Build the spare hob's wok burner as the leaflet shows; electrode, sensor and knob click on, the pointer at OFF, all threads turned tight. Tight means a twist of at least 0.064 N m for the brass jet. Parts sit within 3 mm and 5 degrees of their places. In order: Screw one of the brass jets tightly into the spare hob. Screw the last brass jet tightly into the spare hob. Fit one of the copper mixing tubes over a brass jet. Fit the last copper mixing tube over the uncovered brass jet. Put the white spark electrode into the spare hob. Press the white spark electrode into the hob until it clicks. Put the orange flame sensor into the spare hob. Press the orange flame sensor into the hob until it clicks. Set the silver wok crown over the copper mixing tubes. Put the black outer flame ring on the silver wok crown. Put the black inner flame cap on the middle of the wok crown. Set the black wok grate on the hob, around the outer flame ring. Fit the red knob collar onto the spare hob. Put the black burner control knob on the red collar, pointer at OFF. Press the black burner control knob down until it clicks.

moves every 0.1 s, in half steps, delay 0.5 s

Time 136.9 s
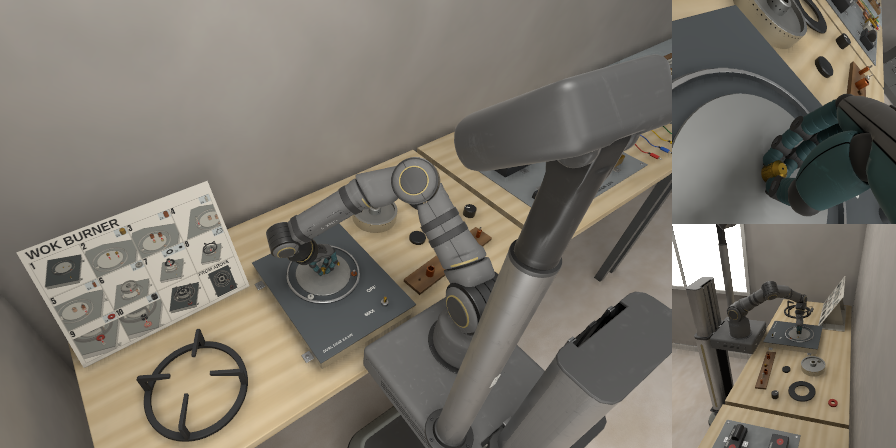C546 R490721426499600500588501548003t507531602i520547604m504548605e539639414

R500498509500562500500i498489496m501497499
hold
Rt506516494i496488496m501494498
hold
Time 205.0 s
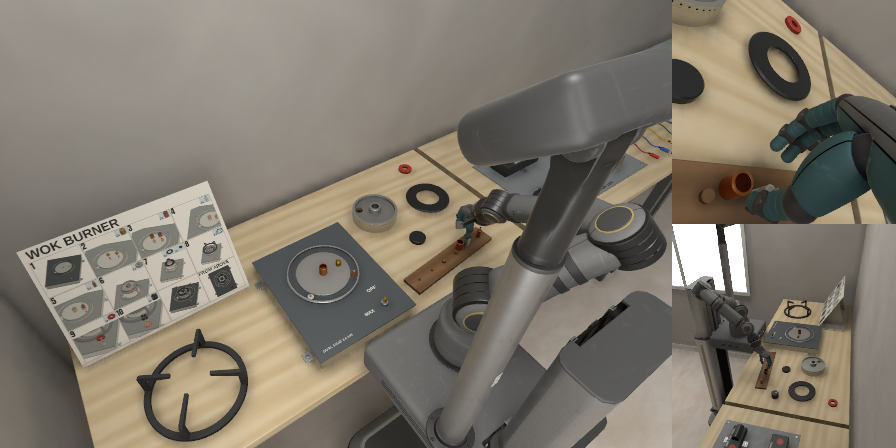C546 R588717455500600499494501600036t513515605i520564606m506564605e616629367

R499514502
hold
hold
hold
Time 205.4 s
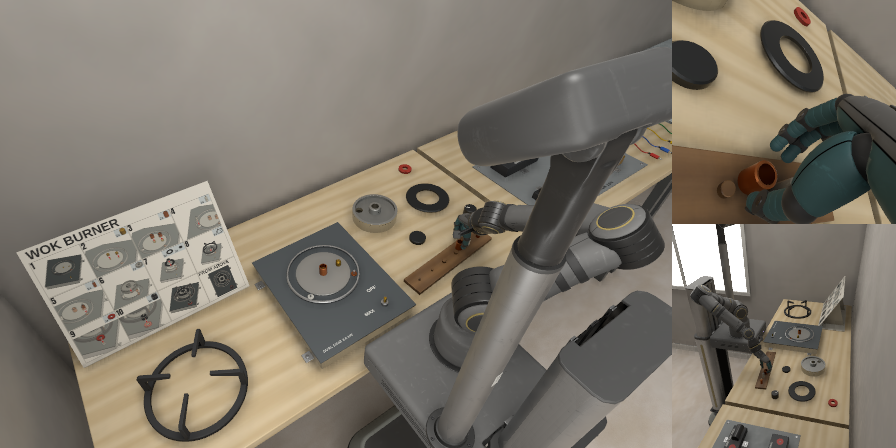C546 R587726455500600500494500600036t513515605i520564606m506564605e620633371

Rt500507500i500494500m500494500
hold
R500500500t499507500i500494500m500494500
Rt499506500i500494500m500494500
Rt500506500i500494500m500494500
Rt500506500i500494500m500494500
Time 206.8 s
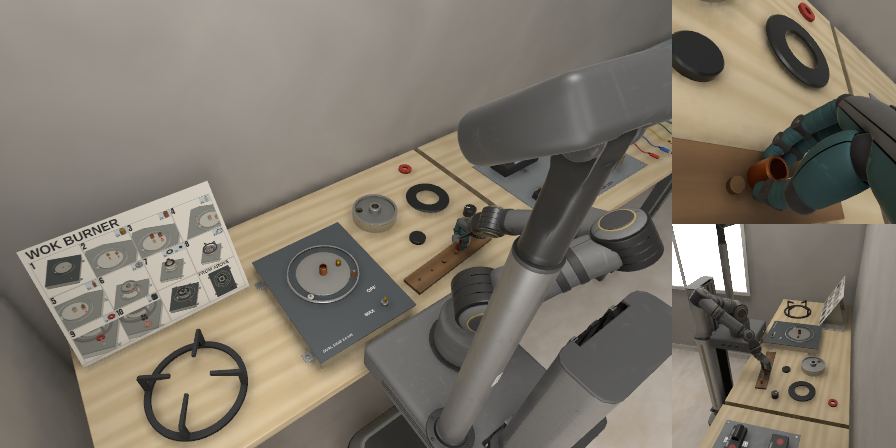C546 R587728455500600500494500600016t513524605i520553606m506553605e622636373

R417470512500476500500e478480532
R390474512500470500500e482486547
R369480511500466500500e482494562
R359482504500466500500e480498570
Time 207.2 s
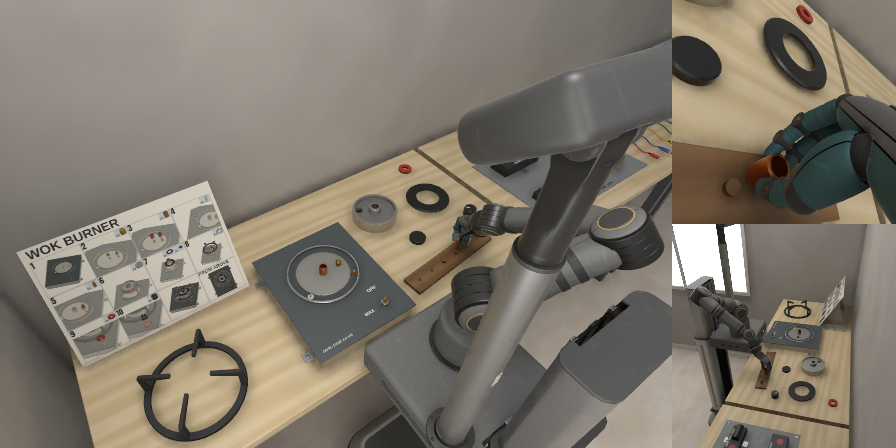C546 R587726455500600500494500600014t513526604i521553605m505552605e621634372

R354484495500466500500e475498572
R355484485499466502500e470498572
R357484475499466502500e465496570
R360484465499468502500e460496565
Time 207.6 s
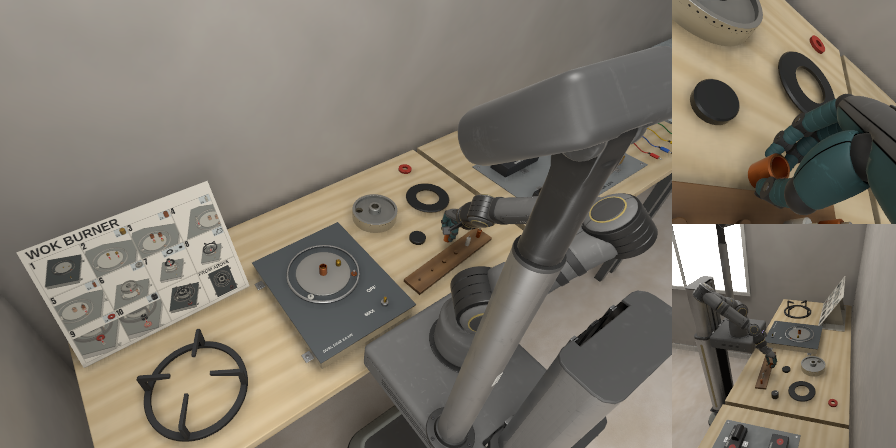C546 R576721457500600500483500598014t512526605i520553605m505552605e617630376

R362484455500468500500e456494561
R365484445502466501500e449496558
R370484434499466502500e447494552
R375484428499464502500e444494549
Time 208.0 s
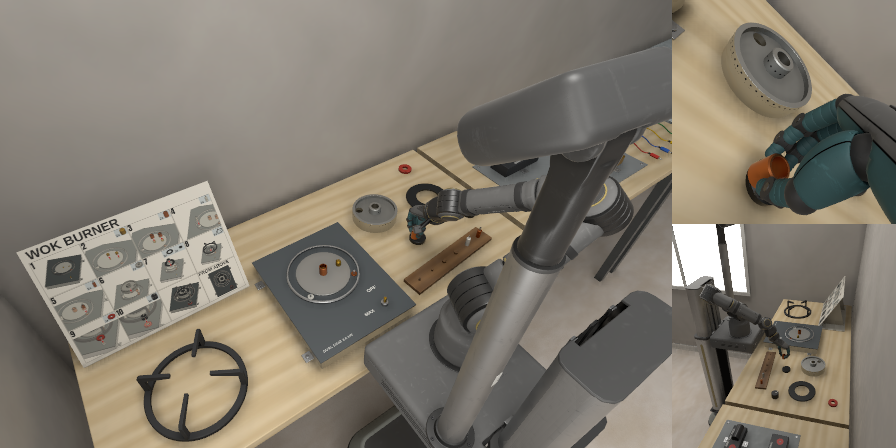C546 R552718456501600500463501593014t512526605i520553605m505552605e613630388

R386486428499466502500e442496543
R396488435500468500500e443498542
R419492451499476502500
R442496468499482502500
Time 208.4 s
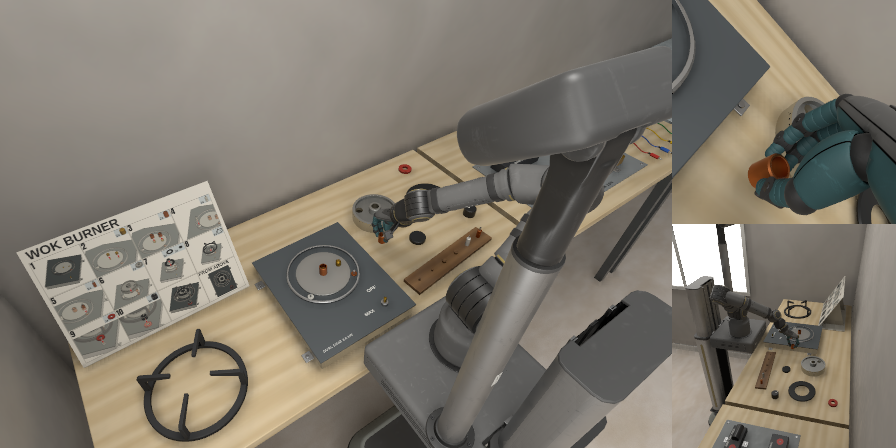C546 R528715449501600500446501584014t512526605i520553605m505552605e605629399

R467498485
hold
hold
hold
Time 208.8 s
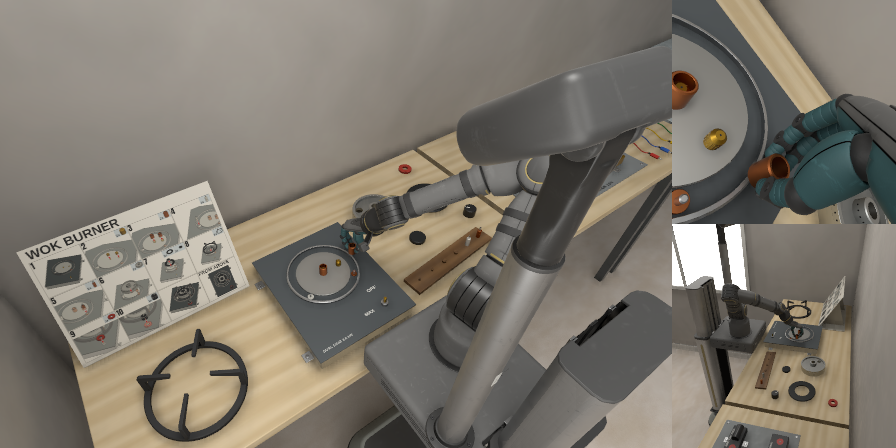C546 R508713437501600500431500572014t512526605i520553605m505552605e595628407

hold
R502500501
R502502501501500498500
R503506499
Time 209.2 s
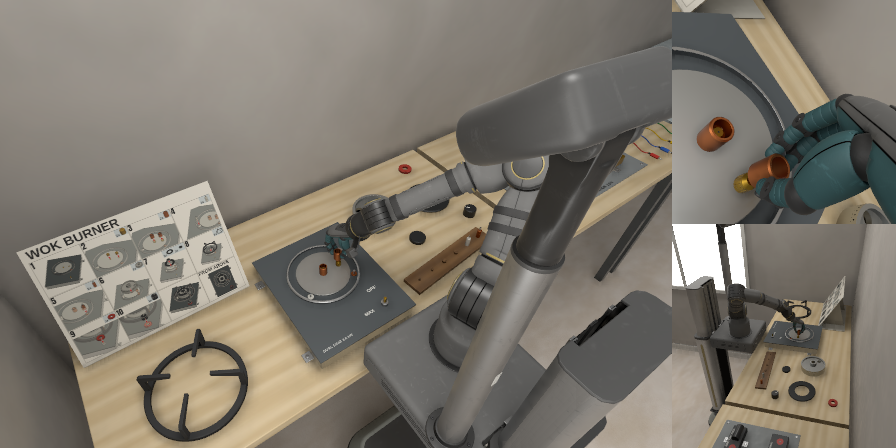C546 R501712433500600500425500566014t512526605i520553605m505552605e591628410

R504510497503500499500
R504518497
R503524499
R502526501
R499526502
R499520502
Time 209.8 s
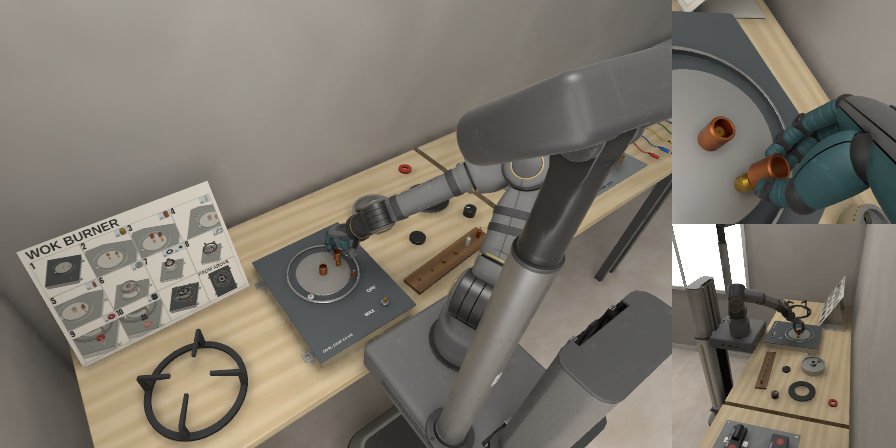C546 R501713433500600500425500566014t512526605i520553605m505552605e590628410

R499514502t500514496i499491498m501494498
hold
R502502501
hold
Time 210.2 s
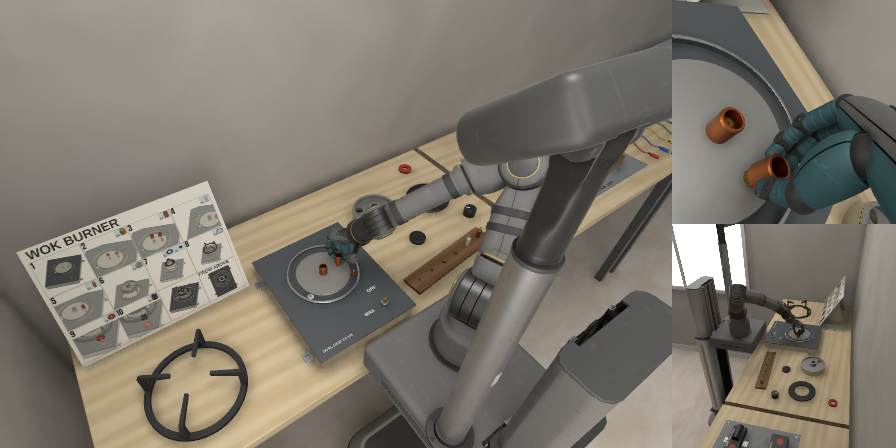C546 R501716432500600501425500566014t512526605i520553605m505552605e589628411

hold
Rt502511497i498494498m500495498
Rt501504499i499498499m500498499
Rt500499500i500501500m500501500
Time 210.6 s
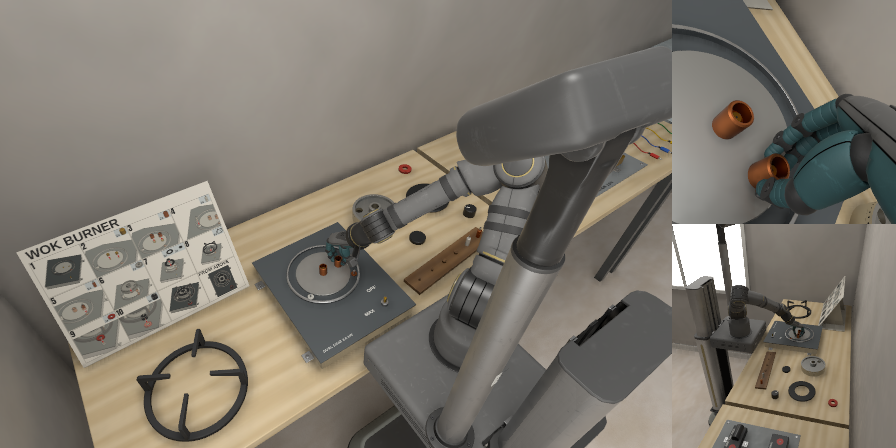C546 R501719432500600501425499566014t511526605i520553605m505552605e588630413

Rt500499500i500501500m500501500
R500498500t500498500i500502500m500502500
R500492500t500498500i500502500m500502500
R501484503t501494500i500506500m500506500
R506476505501502498500t501492500i500508500m500508500
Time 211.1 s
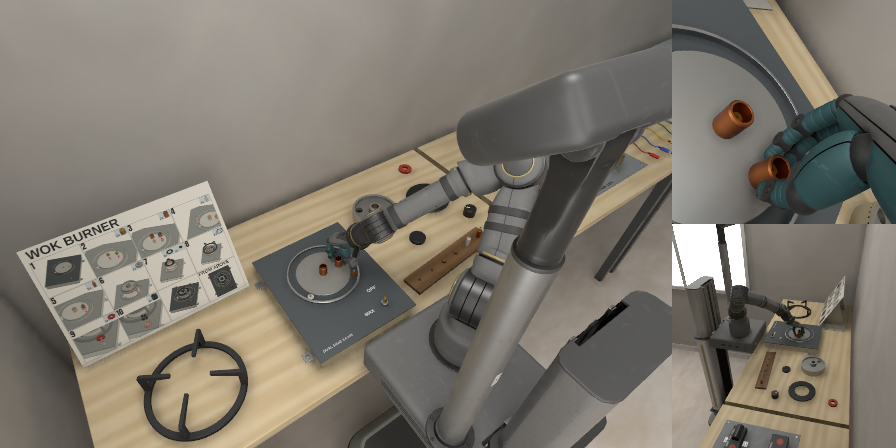C546 R501719432500600501425499566014t511526605i520552605m506553605e588630413

R520474518501508498500t502494500
R540476532500516500500e532490471
R569484555500528500500e547494465
R595490571500538500500e555498459
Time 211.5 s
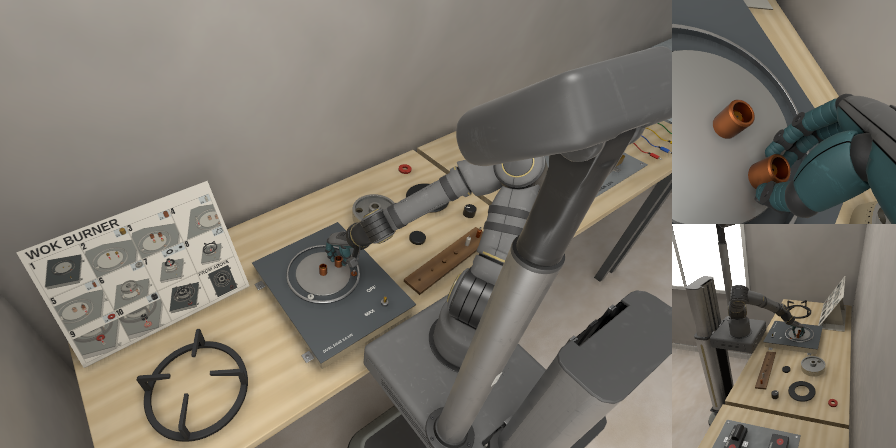C546 R501719432500600501425500566019t510523605i521555606m506555605e588629413

R616496581500544500500e558498452
R628498580500546500500e559500446
R638500574500544500500e557500441
R644500566500544500500e552500436
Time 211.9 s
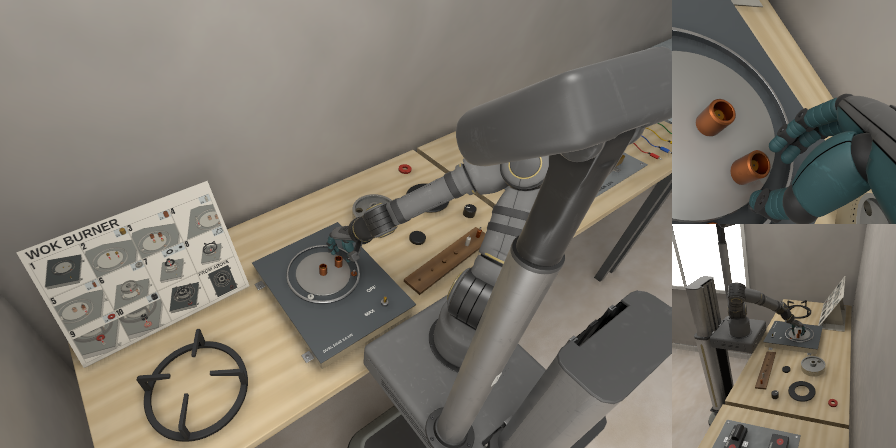C546 R504715435501600501428500569034t512516605i521563606m506563605e591627409

R650500553500544500500e548500432
R652500543500544500500e542500429
R654500530500544500500e536500424
R656500521500544500500e530500423
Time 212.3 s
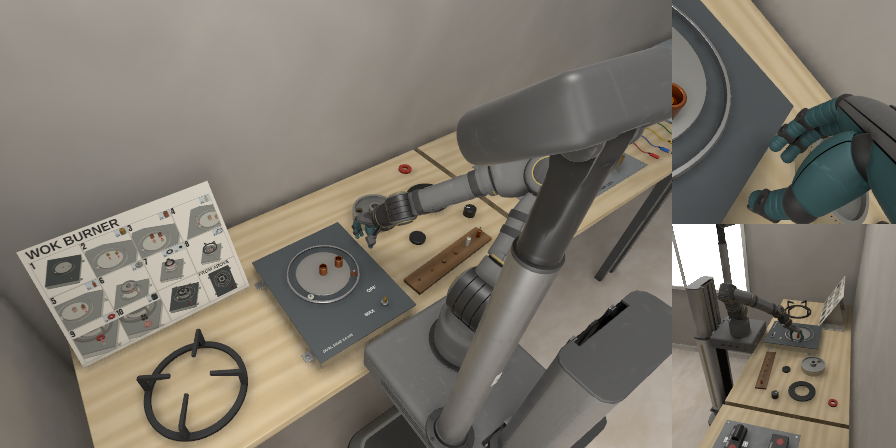C546 R522714447501600501446500584034t512516605i521563606m506563605e601627401

R657500510500546500500e523500423
R655500500501548498500e516500424
R647502494499548497500e510500432
R631502489498544499500
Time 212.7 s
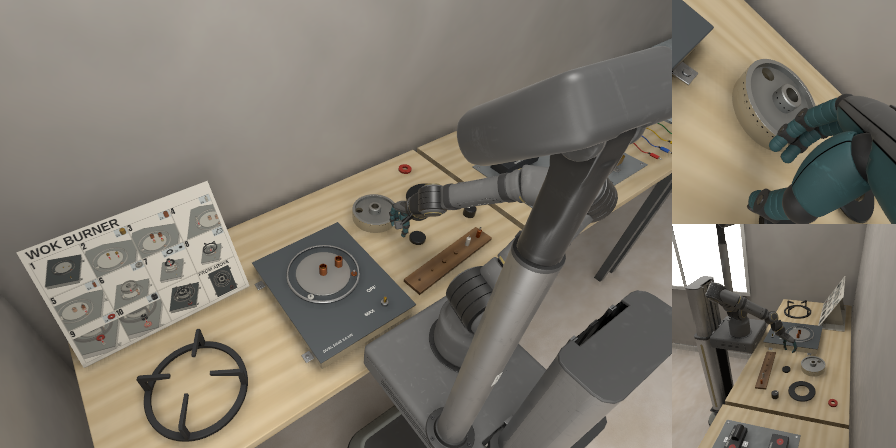C546 R546714457500600500469500595034t512516605i521563606m506563605e609627390

R604500491498534499500
R571500496500524500500
R538500500501514498500
R517500501
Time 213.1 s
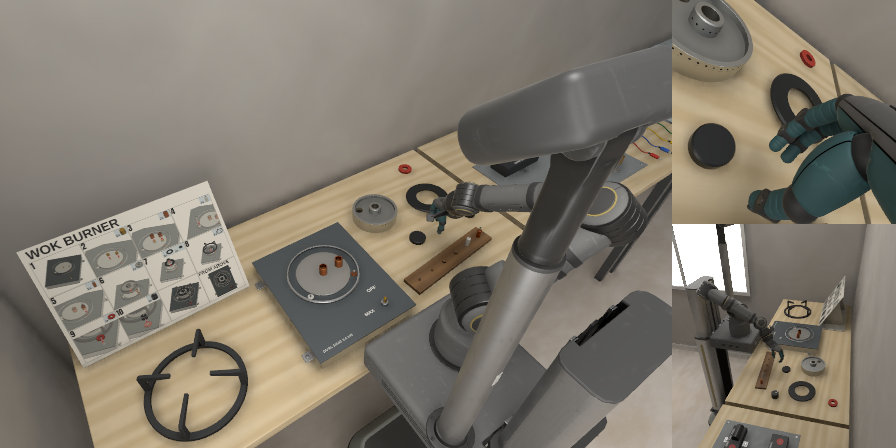C546 R573714460500600501495499600034t512516605i521563606m506563605e614627377

hold
hold
hold
R497510501t500503500i499496500m499497500
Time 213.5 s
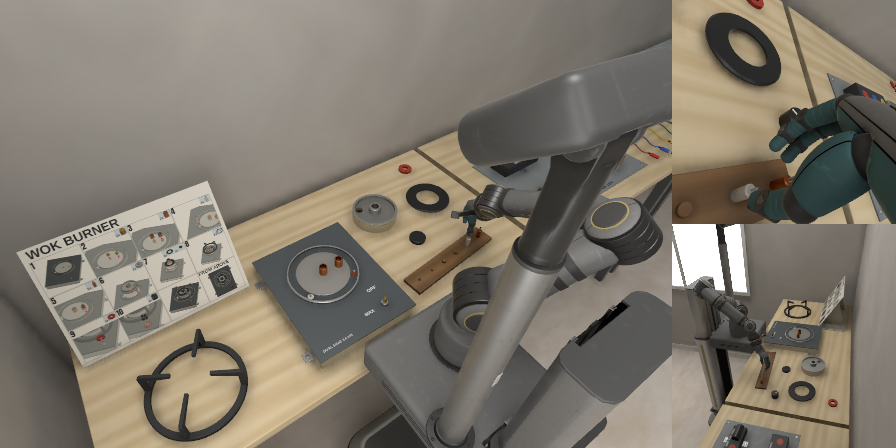C546 R592714458500600500517500599034t512516605i521563606m506563605e615627369

R496524500t500505499i499498499m499498499
R495540502499500502500t501509498i499496499m500496499
R496548503t500502500i500499500m500499500
R496550503t500504499i500497500m500498500e529532527
R499548502t500508498i500495499m500496499e528534524
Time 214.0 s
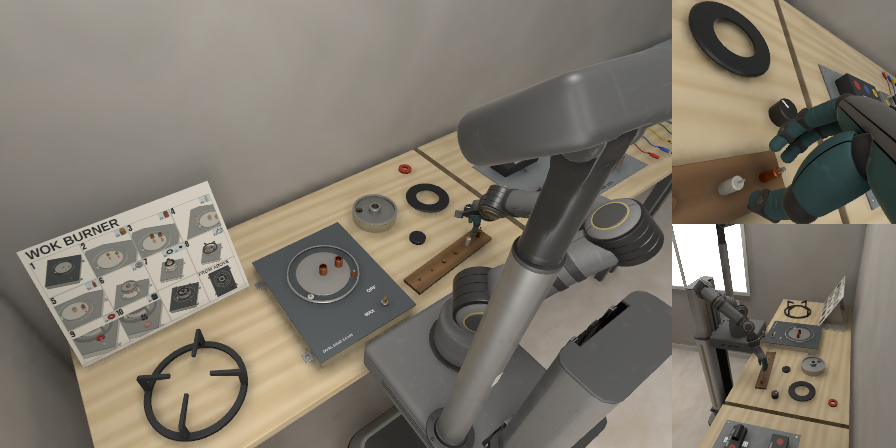C546 R594714458500600500520500598034t512516605i521563606m506563605e614627368

R497538501t500497500i501500500m500499500e525530518
R499528502i500502501e516522512
Rt500493502i500503501e510514507
Rt500497501
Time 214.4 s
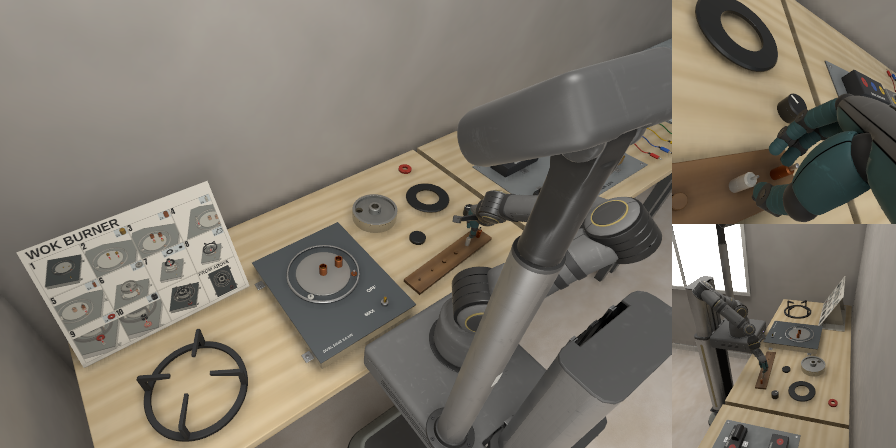C546 R594719458500600500520500598024t513523604i520559605m505560605e616629371

hold
hold
R498500499498500499500t500503500i500497500m500498500
Rt500506500i500495500m500496500
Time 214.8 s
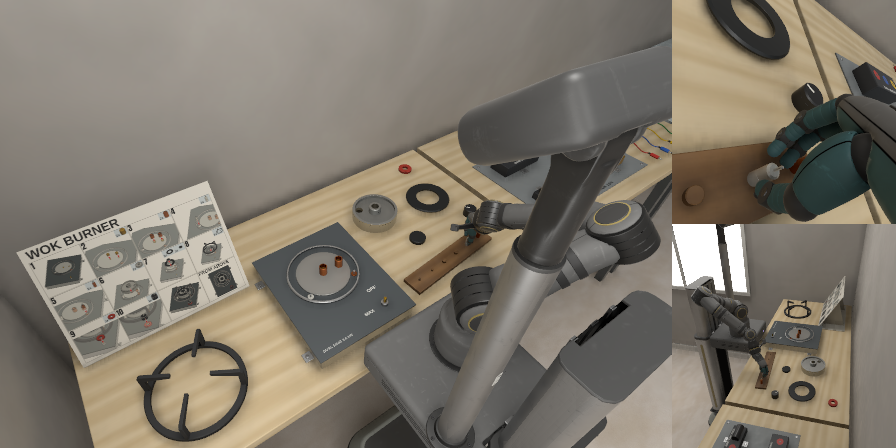C546 R594726458500600500520500598023t513522603i520558605m505558605e621634375

Ri500495500
R500500500t500505500i500494500m500496500
Rt500504500i500494500m500496500
Rt500504500i500494500m500496500
Rt500504500i500495500m500496500
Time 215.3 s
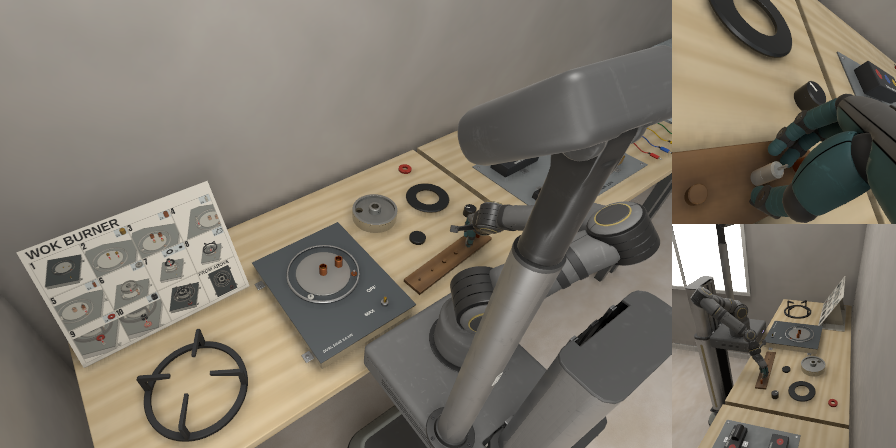C546 R594727458500600500520500598026t513520604i520559605m505558605e621635375

Rt500504500m500496501
R500496500t500501500m500500501
R500492500t500505498i499496498m500499499
R497482501t501509497i499494498m500497498
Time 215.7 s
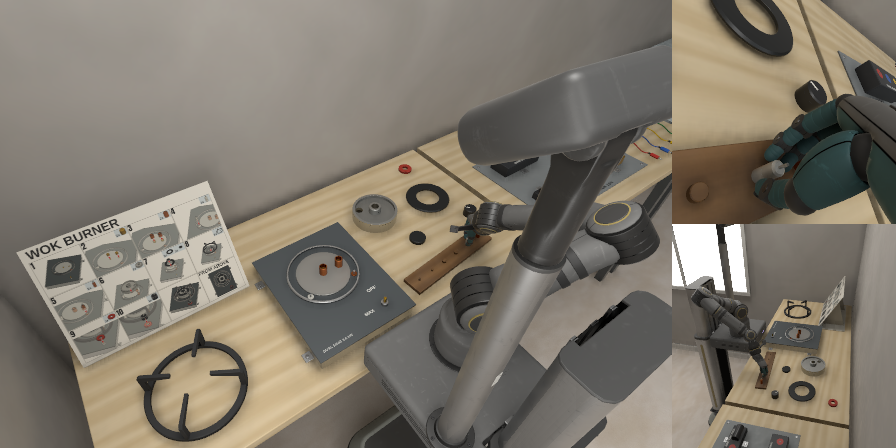C546 R594727458500600499520501598013t513526605i520551606m505553605e621635375

R493474501500498500500t501511496i499494497m500496497
R474468503500490500500
R451466506500480500500t502510497i498493498e480478500
R416468509500468500500m500496499e482484516
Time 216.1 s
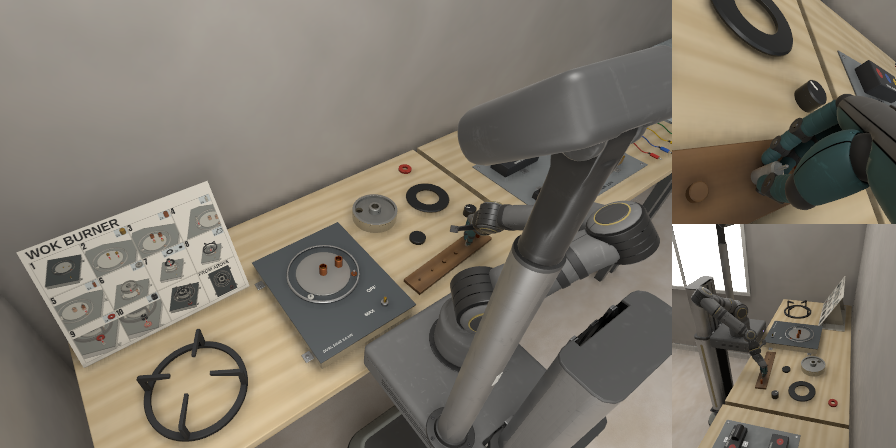C546 R594727458500600499520501598007t513529605i520548606m505550606e621635375

R388472512500460500500e483488532
R369476511500456500500e480490546
R359480509500454500500e478492556
R354480500500456500500e476494560
